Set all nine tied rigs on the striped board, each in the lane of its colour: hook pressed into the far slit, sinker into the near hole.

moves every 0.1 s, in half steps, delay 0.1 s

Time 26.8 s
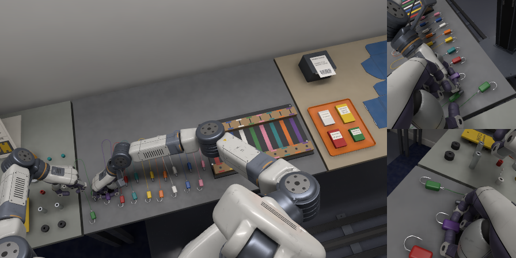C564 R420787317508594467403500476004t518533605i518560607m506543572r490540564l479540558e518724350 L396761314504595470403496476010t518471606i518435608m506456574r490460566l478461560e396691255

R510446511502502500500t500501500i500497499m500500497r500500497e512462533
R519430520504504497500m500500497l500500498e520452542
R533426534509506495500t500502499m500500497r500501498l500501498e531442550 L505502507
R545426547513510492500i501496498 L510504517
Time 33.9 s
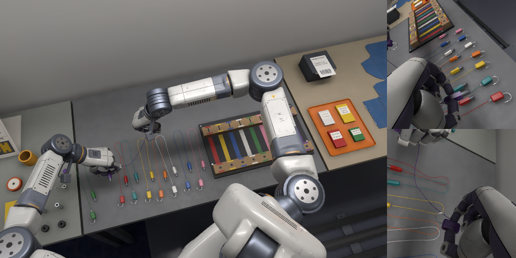C564 R464744366527596502405526517004t518533606i518560608m506544566r490542558l479541553e555681376 L428756330509598484403505476002t518466606i519443608m506455566r490458559l479460553e398690260

L526434470514502500500i500505497r500499498
Re502500500 L517454480510502501500t501494497m500500498l500499498e489474465
L511474489t500495498r499499498
L505488495t500497499i501503499r499500499
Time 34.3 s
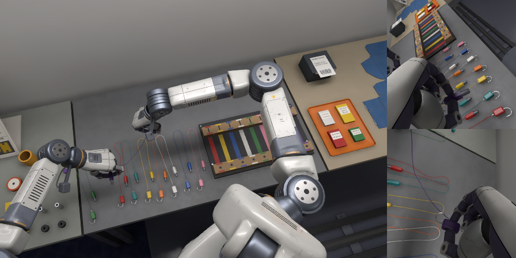C564 R464744366527596502405526517004t518533606i518560608m506544566r490542558l479541553e555681376 L433744325508599493403506478001t518466606i518443608m506455564r490457557l478458552e394683248

Lm500500501r500501501l500501501
Lm500500502r500501502
Ll501501502
Lm500500502r500500501
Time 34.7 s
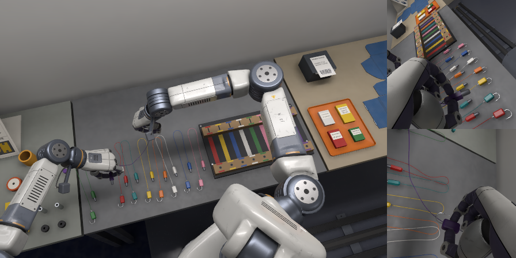C564 R464744366527596502405526517004t518533606i518560608m506544566r490542558l479541553e555681376 L433743324508599493403507478002t518466606i519443608m506455565r490458558l478459552e394682248

hold
hold
B499497498
B495487491
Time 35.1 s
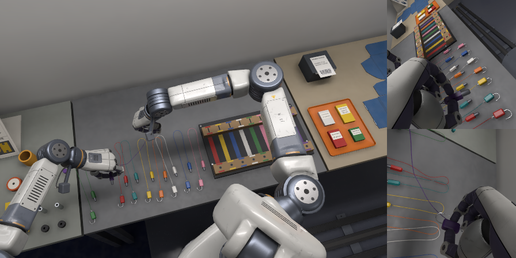C564 R464744366527596502405526517004t518533606i518560608m506544566r490542558l479541553e555681376 L433743325509599493403507478002t518466606i519443608m506455567r490458559l479460553e394682248

B489473482
B485460474
B482450467
B481445463
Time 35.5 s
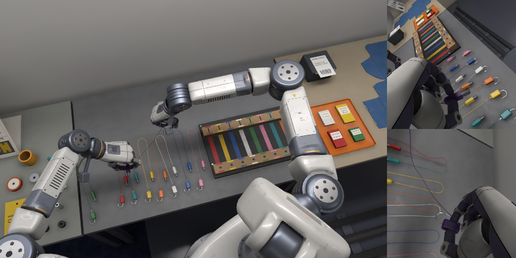C564 R484744373527596501406526523004t518533606i518560608m506544566r490542558l479541553e572681378 L451743334509599493402507484002t518466606i519443608m506455567r490458559l479460553e404682257

B483444463
B486448466
B489455471
B492466478
